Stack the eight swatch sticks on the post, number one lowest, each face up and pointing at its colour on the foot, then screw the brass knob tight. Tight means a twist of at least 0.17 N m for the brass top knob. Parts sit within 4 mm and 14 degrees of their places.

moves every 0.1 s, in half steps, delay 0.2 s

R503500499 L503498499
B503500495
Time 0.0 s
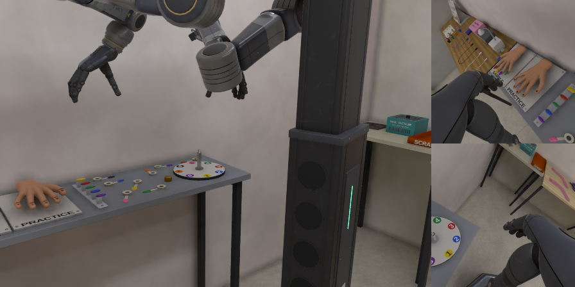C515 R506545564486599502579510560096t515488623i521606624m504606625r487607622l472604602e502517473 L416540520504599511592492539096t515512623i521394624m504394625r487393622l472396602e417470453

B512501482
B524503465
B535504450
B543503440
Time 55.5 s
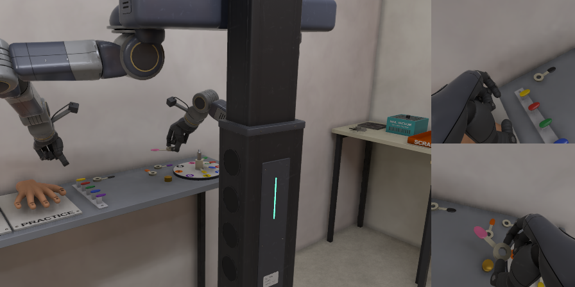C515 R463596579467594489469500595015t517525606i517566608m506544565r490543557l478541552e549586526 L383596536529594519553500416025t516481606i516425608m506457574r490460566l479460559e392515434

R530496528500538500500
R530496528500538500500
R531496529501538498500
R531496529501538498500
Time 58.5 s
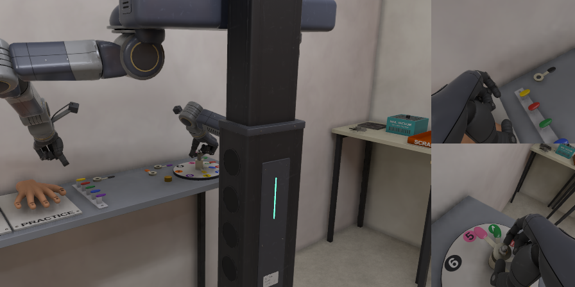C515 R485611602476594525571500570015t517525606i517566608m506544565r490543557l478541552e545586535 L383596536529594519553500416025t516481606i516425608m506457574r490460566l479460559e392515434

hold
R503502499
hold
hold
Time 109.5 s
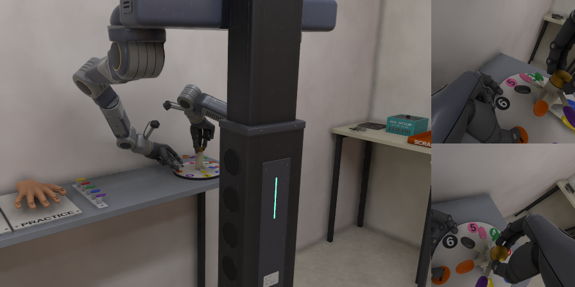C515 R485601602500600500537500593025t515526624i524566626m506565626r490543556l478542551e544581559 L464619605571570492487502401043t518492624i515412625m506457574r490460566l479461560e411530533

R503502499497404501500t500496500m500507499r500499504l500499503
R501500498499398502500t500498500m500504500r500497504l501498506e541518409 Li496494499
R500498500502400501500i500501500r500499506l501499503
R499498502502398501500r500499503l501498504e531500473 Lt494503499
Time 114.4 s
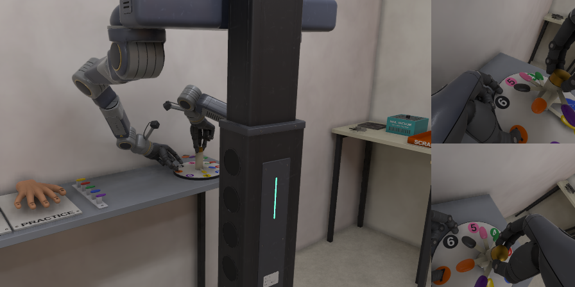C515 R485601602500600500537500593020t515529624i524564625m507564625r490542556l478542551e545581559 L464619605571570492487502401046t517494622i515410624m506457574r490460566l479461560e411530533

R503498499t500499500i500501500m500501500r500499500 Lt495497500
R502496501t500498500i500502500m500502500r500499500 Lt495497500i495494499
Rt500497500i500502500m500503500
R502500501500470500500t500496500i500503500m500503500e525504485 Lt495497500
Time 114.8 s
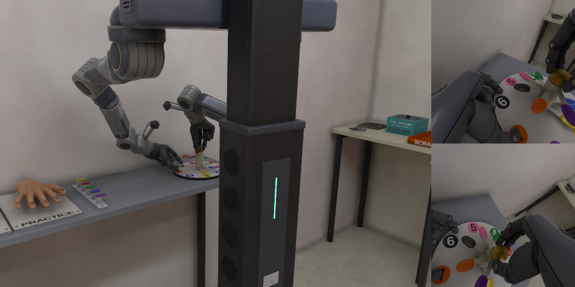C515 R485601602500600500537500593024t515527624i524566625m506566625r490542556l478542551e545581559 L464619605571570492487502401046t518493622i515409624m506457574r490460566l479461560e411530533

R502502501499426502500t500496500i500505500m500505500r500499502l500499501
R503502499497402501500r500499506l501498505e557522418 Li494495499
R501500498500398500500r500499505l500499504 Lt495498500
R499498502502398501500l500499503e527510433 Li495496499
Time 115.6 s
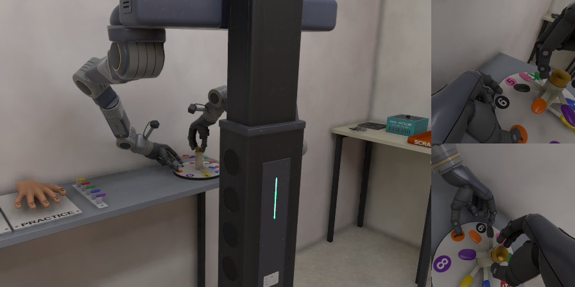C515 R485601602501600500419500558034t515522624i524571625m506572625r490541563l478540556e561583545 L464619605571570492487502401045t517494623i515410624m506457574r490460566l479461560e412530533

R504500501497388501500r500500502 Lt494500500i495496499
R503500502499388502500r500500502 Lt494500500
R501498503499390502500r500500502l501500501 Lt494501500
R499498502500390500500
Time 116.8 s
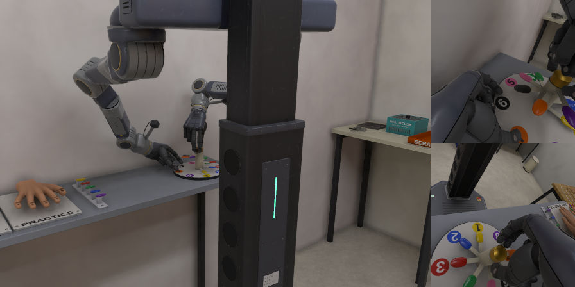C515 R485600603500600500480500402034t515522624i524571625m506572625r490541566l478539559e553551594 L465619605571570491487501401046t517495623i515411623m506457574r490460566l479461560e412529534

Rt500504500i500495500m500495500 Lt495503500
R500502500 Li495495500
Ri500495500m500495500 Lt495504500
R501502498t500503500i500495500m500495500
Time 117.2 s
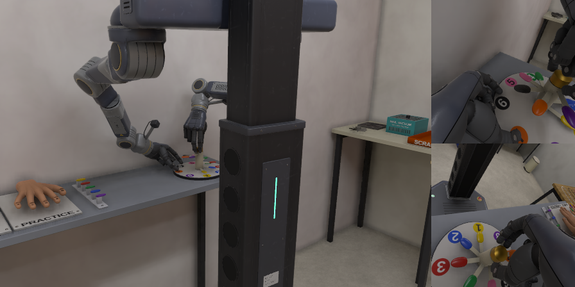C515 R485601602500600500480500402028t515525624i524568625m506568625r490541566l478539559e553552594 L465619605571570491486500401046t517495624i515411623m506457574r490460566l479461560e412529534

Rt500503500i500495500m500495500
Rt500499500i500495500m500497500 Lt495505499i496495499
R500500500500516500500t501501500i499499500
R500502500500558500500t501508498i499497499m500496498r500500499l501500499 Lt494505499
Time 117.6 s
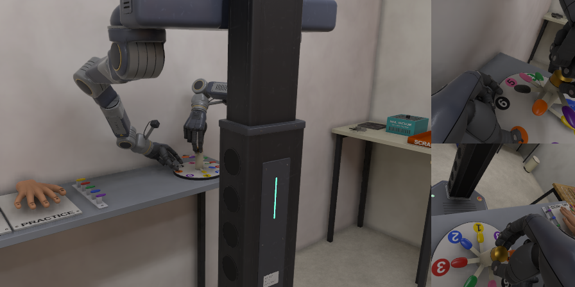C515 R485601602500600500479500402024t514525624i524563626m506564626r490541566l478539559e553552594 L464619605571570491487501401046t517495624i515411624m506457574r490460566l479461560e412529534

R502502501500596500500t502515496i498494498m500493497r500500497l501500497e570546448
R502502501500610500500t502517496i499493498m500492497 Lt494504500
R502502501500610500500t502516496i499492498r500500497 Lt495504500i496494500
R500502500500610500500i499492497r500500497l501500497
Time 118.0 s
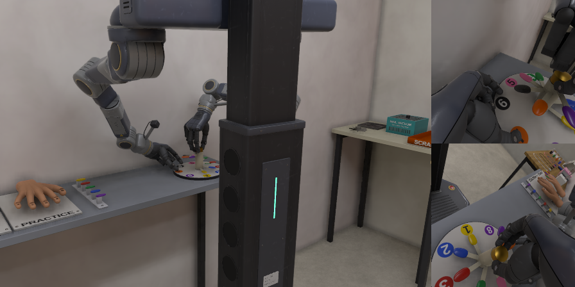C515 R485601602500600500428500431021t515528624i524563625m506564625r490541564l479539557e565560584 L464619606571570491487501401047t517496623i515411624m506457574r490460566l479461560e412529534

R501504498501610498500m499491496e533556403 Lt494504500
R501504498501610498500r500500497 Li495494499
R500502500500610500500r500500497l500500498
R500502500500610500500 Lt493504499i495493498
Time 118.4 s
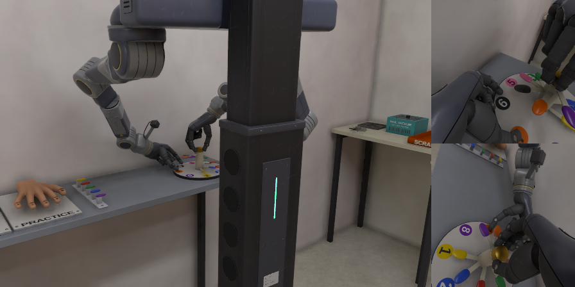C515 R485601602500600500401500517020t515528624i524563625m506564625r491540560l480539554e572573563 L464619605571570492487501401046t517495624i515411625m506457574r490460566l479461560e412529533

R500500500501610498500r499501497l500501498
R500500500499610497500
R501502498499608497500 Lt493505500
R501502498499602497500m500492497r500501499l500501499e462504523
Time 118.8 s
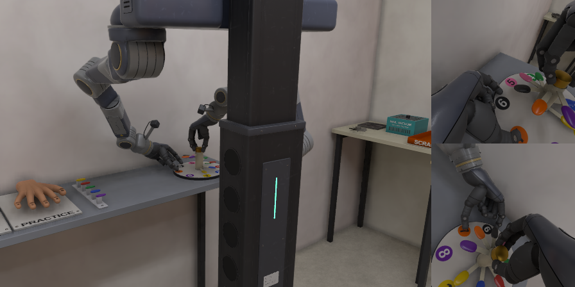C515 R485601602500600499445501584021t515528624i524563625m506564625r490541557l479540552e559584542 L465619605571570491487501401046t517495623i515411624m506457574r490460566l479461560e412529534

R501502498499598497500
R503502499501600498500 Lt493505499
R501500498501598498500t501514496m500492497r500501499l500501499e444478588 Lt493505499i496493499
R500500500501566498500t501515496
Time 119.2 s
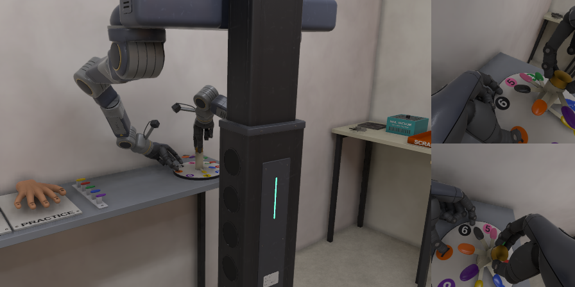C515 R485601602500600500508500600020t515528624i524563625m506564625r490542557l479541551e551583552 L465619605571570491487501401046t517495624i515411624m506457574r490460566l479461560e412529534

R500500500500528500500t500513496i498493498r500501499 Lt493506499
Rt501510497i499495499m500494498
Lt493506499
Rt502509498i499495499m500495499 Lt494506499
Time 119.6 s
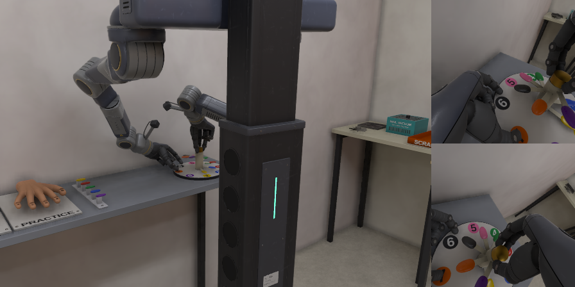C515 R485601602500600501538500593021t514528624i524563625m506564625r490543556l478542550e545581560 L464619605571570491487501401046t517495624i515411624m506457574r490460566l479461560e412529534

R501498498t501504499i499498499m500498499
Rt500499500i500501500m500501500
Rt499498500i500502500m500502500 Lt495505499
R500498500500496500500t500497500i500503500m500503500
R502498501498464499500t500496500i500504500m500504500 Lt494504499
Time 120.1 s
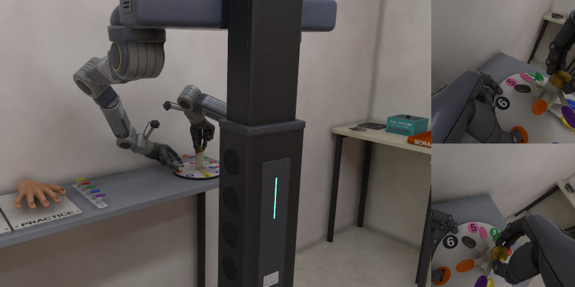C515 R485601602500600500537500593023t514527624i524565625m506565625r490543556l478542550e545581560 L464619605571570491487501401047t517496623i515411624m506457574r490460566l479461560e412529534

R503502499498422499500i499505500m500505500r500499504l501498502e552516441 Lt494503499
R503502499499402502500r500499503l500498505
R500498500499400502500r500498507l500499504e537516414 Lt494502500
R497496501502398501500t501499501i500501500l500499506e528508442 Lt495501500i495493499
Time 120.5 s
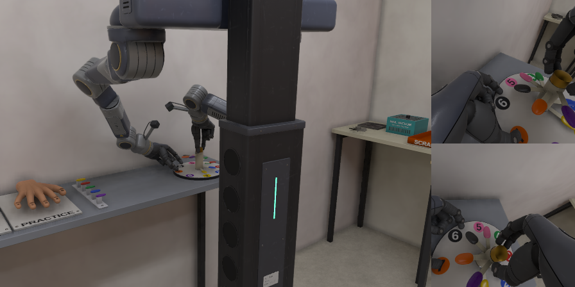C515 R485601602501600499500501600032t514523624i524569625m506570625r490542558l479540551e553584549 L464619605571570492487502401047t517496622i515411624m506457574r490460566l479461560e411530533

R497498501502396501500i500501500r500500504 Lt495501500
R502500501502396501500r500500502l501499504e559480541 Lt495500500
R503502502500394500500r500500502
R504502501497394501500
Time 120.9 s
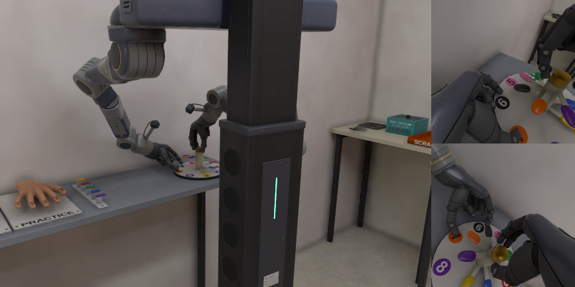C515 R485601602501600500430501572035t515522625i524571625m506571626r490541563l478539558e562583546 L464619605571570492487502401046t517495623i515410624m506457574r490460566l479461560e411530533

R502500501499394502500r500500502 Lt495500499
R501500503499394502500
R501500503500394500500 Lt495499500
R499498502500394500500 Li495494499
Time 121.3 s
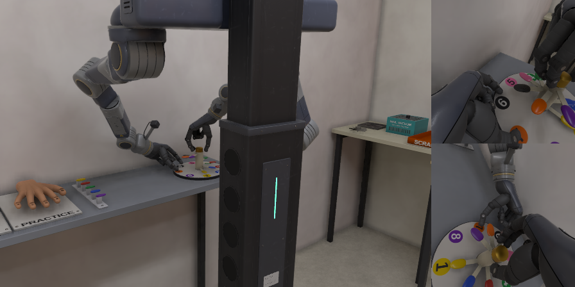C515 R485601602500600501400500501035t515522625i524572625m506571626r490540566l479539559e572571567 L464619605571570492487502401046t517495622i515410624m506457574r490460566l479461560e411530533

R500498500499396502500 Lt495498500
R500498500499426502500 Lt495498500
hold
R500500500500494500500 Lt495498500
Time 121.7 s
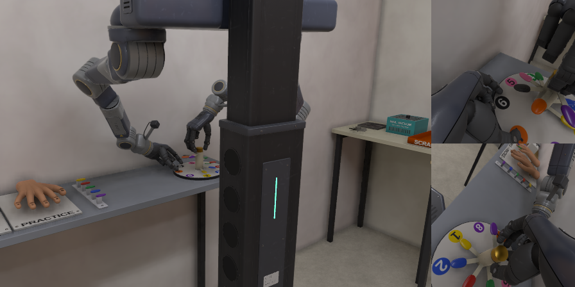C515 R485601602500600500427500431035t515522625i524572625m506571626r490540566l479539559e565560584 L464619605571570492487502401046t517495622i515410624m506457574r490460566l479461560e411530533

Lt495498500i495495499
Rt500503500i500498500m500498500
Rt500507500i500495500m500495500
R500502500m500495500
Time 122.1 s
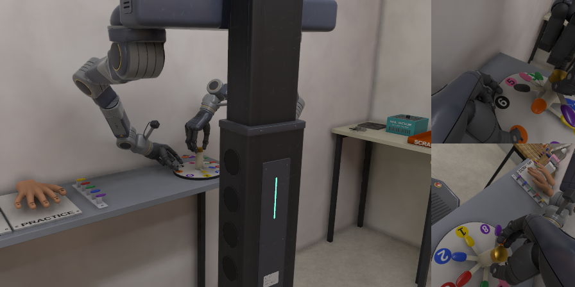C515 R485601602500600500432500427034t515522625i524571625m506571626r490540566l479539559e564560585 L464619605571570492487501401046t517494623i515410624m506457574r490460566l479461560e411530533

Rt500506500i500495500m500494500
R500502500t500501500i500495500m500494500 Lt495499500i495496499
Rt500500499i500495500m500494500
Rt500504499i500498500m500498499
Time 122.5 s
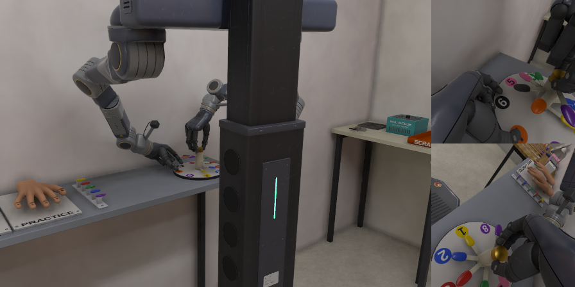C515 R485601602500600500432500427024t515527625i524565626m506565626r490540566l479539559e564560585 L464619605571570492487501401046t517494623i515410624m506457574r490460566l479461560e411530533

R500502500500532500500t502523493i499492497m500491496r500500498l500501499e521512480
R502504501500574500500t504538485i498484494m499484492r500500497l500500498 Lt495500500
R502502501500598500500t506545477i497480491m499479489l501500497 Li495496499
R500502500500604500500t507539482i497483494m499480490r500500497l501500497
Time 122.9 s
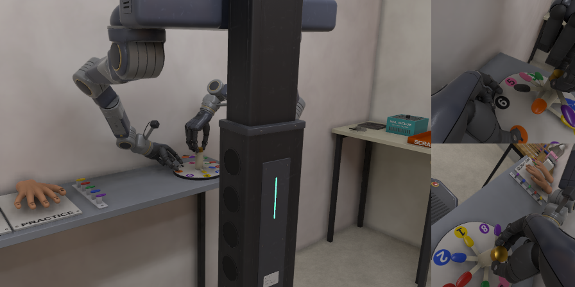C515 R485601602500600500420500439020t514528624i524563625m506564626r490541565l479539559e569563579 L464619605571570491487501401046t518494623i515410624m506457574r490460566l479461560e411530533

R499502502500606500500t507531488i497488496m500483492r500500497 Lt495501500i496497499
R499502502499606497500t509534486i497487495m499480491l500500497
R499502502499606497500t509538482i497484493m499479489r500500497l500500498
R499502502500606500500t510542478i497482492m498477488l500500498 Li496497500
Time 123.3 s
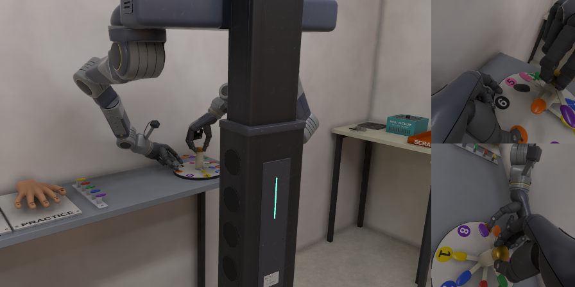C515 R485601602500600500401500513019t512530624i524562625m507565626r491540561l479539556e571576558 L465619605571570491487501401046t517494623i515410624m506457574r490460566l479461560e412530534

R501500503501606498500m498476488r499500497l500501498
R501500503499606497500t513542478i496483493e439522458 Lt495501500
R501500503499604497500i496482493m503479489r500501498 Lt494502500
R501502503499600497500i495481492m506483490l500501499
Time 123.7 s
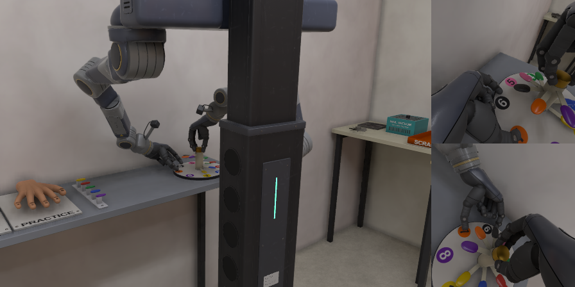C515 R485602602500600499447501585015t511531624i525561624m499560624r490540558l479540553e557585541 L464619605571570492487501401046t517494623i515410624m506457574r490460566l479461560e412530534

R501502503501598498500e468484589
R501500503501600498500i495480491m505481490r499501499l500501499 Lt494503500
R499500504499582497500
R501498503499544497500i496479491m501477488r499501499l500501499
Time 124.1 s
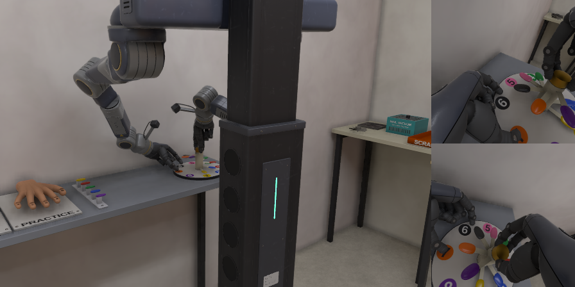C515 R485602602499600500509500600017t512531624i524563625m503564625r490541557l478541552e549582555 L464619605571570492487501401046t517494623i515411624m506457574r490460566l479461560e412530534

R503498502498514499500
Rt516540479r500501499 Lt494503500
hold
Lt494504500
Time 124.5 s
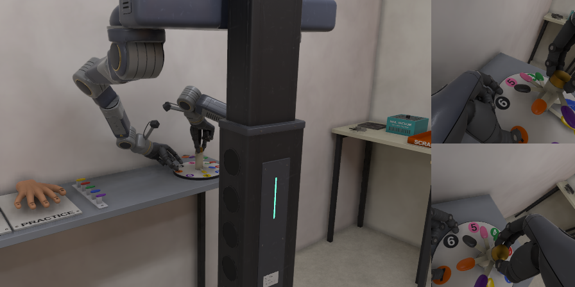C515 R485602602500600501537499593018t511531624i526562624m511566626r490542556l478542551e545581559 L464619605571570492487501401046t517495624i515411624m506457574r490460566l479461560e412529534

Rt512534485i496484494m495478490 Li496496499
R501496503t505514496i498494498m498492497
R502496501498496499500t500499500i500501500m501500500 Lt493505500
R502496501498464499500t500498500i500502500m502502500
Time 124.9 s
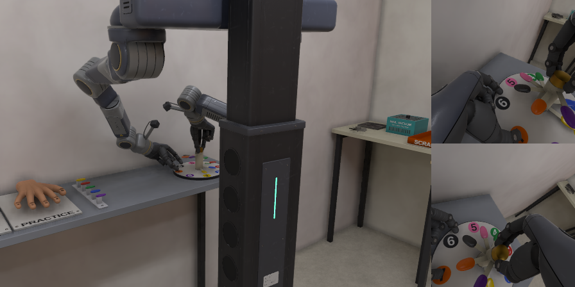C515 R485601602500600500537500593018t511531624i526562625m509566626r490543556l478542551e545581559 L464619605571570491487501401046t517495624i515411624m506457574r490460566l479461560e412529534

R502498501497424501500t500497500i500503500m502504500e552514446 Lt493505499
R503498499499404502500t500497500i500504500m501504500 Lt493506499
R501498498502400501500t502493499i499509500m498506499r500499502l500499501e538516417
R498498499502400501500t503494500i498508500m497503499r500498506l501498505 Lt493506499
